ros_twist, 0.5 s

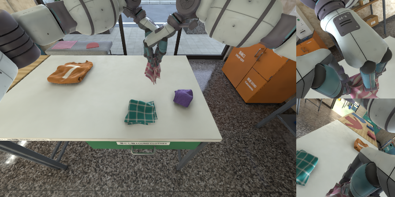R 747 -28 973, 0 1 -100, 0 100 1, 0, tips 19 47 153, 29 63 155, 3 61 155. L 825 -31 973, -14 1 -99, 0 100 1, 0, tips 21 -49 154, 30 -64 155, 7 -62 153. Base. Head 0 48. Camera 246 0 1270, 67 0 -74, 0 -100 0

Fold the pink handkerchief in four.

right_twist: {linear: {x: -0.002, y: 0.079, z: -0.008}, angular: {x: 0.03, y: 0.01, z: 0.00}}
right_gripper: {position: 0.000}
right_thumb: {thumb_x: 0.000, thumb_y: 0.000, thumb_z: 0.000}
right_index: {index_x: 0.000, index_y: 0.000, index_z: 0.000}
right_middle: {middle_x: 0.000, middle_y: 0.000, middle_z: 0.000}
left_twist: {linear: {x: 0.002, y: 0.076, z: -0.006}, angular: {x: 0.03, y: 0.00, z: -0.01}}
left_gripper: {position: 0.000}
left_thumb: {thumb_x: 0.000, thumb_y: 0.000, thumb_z: 0.000}
left_index: {index_x: 0.000, index_y: 0.000, index_z: 0.000}
left_middle: {middle_x: 0.000, middle_y: 0.000, middle_z: 0.000}
cmd_vel: {linear: {x: 0.000, y: 0.000}, angular: {z: 0.000}}
head: {pan: 0.00, tilt: 0.00}
